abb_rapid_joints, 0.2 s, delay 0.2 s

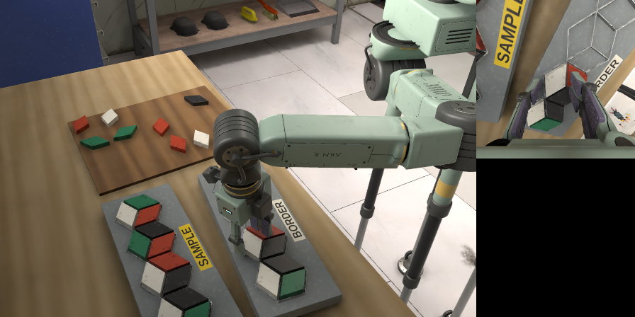R joints -83 104 86 93 69 99 42, 635 283 62, -12 -9 -99, -80 -58 15, 50. Torso joints 571. Camera 785 835 712, -17 -76 -63, -97 23 0
MoveAbsJ [-82.6,103.9,86.2,93.0,69.4,98.8,41.9], vmax, fine, tool0;
g_MoveTo 50.1;
Set_torso [571.2];

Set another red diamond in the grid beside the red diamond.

MoveAbsJ [-79.0,107.0,83.0,96.1,66.2,99.2,35.6], vmax, fine, tool0;
